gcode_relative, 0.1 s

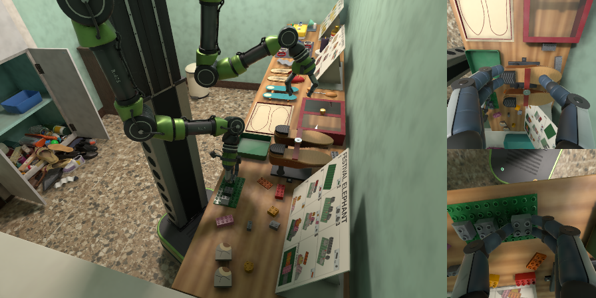R 270 24 39, -2 5 -100, -41 91 5, 25, tips 0 -20 144, 12 22 147, -12 22 146. L 342 400 290, -1 0 -100, 94 34 -1, 58, tips 0 38 145, 12 -37 147, -12 -37 147. Base. Camera 803 -517 869, -54 52 -66, 74 67 -8

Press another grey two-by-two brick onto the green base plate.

T1 G91 G1 X0.7 Y0.7 Z-2.0 A0.0 B0.0 C0.5 S10.1
T2 G91 G1 X0.0 Y0.0 Z0.0 A0.0 B0.0 C0.0 S57.8
